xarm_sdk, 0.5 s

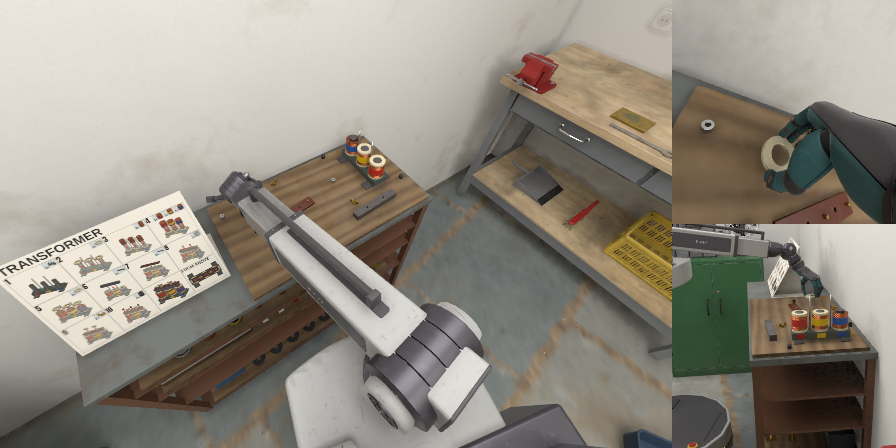R 706 237 63, 0 1 -100, 98 -17 0, 52, tips 15 12 123, 21 78 123, 4 79 123, -12 73 119, -28 75 107. Base. Camera 22 150 837, 54 -18 -82, -32 -95 0
arm.set_servo_cartesian([706.0, 237.0, 63.0, 179.9, -0.3, 80.0])
arm.set_gripper_position(473)
arm.move_thumb(15.0, 12.2, 122.6)
arm.move_index(21.3, 78.5, 123.0)
arm.move_middle(4.0, 79.5, 123.3)
arm.move_ring(-12.5, 73.5, 119.3)
arm.move_little(-28.0, 74.9, 107.2)
base.move(0.0, 0.0, 0.0)

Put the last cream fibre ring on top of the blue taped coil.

arm.set_servo_cartesian([750.4, 113.9, 116.2, 180.0, 0.1, 62.9])
arm.set_gripper_position(341)
arm.move_thumb(14.8, 14.4, 122.0)
arm.move_index(21.2, 76.0, 123.0)
arm.move_middle(4.0, 76.7, 123.0)
arm.move_ring(-12.5, 73.4, 119.3)
arm.move_little(-28.0, 75.0, 107.2)
base.move(0.2, 0.2, 0.0)
